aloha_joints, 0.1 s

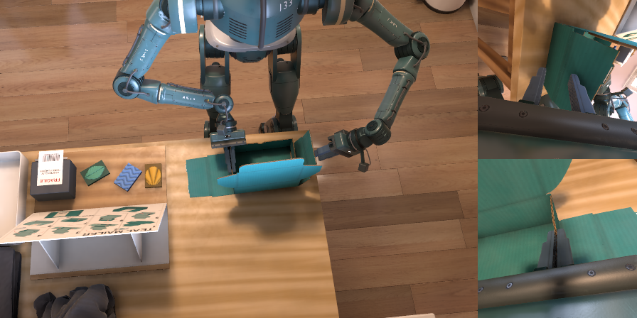R joints 25 37 -81 117 -31 -74 89, 417 -102 808, 88 6 -48, 6 -100 -1, 3. L joints 24 55 -41 102 100 -62 23, 409 174 848, 4 -74 -67, 4 -67 74, 36. Torso joints 412. Base. Camera 965 -155 2323, -36 5 -93, 8 100 2
[0.418, 0.956, -0.714, 1.775, 1.743, -1.074, 0.395, 0.32, 0.445, 0.654, -1.414, 2.036, -0.543, -1.283, 1.545, 0.02, 0.412, 0.000, 0.000, 0.000]

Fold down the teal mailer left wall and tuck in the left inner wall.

[0.438, 0.907, -0.747, 1.790, 1.681, -1.056, 0.457, 0.45, 0.444, 0.651, -1.415, 2.032, -0.546, -1.285, 1.545, 0.00, 0.412, 0.000, 0.000, 0.000]
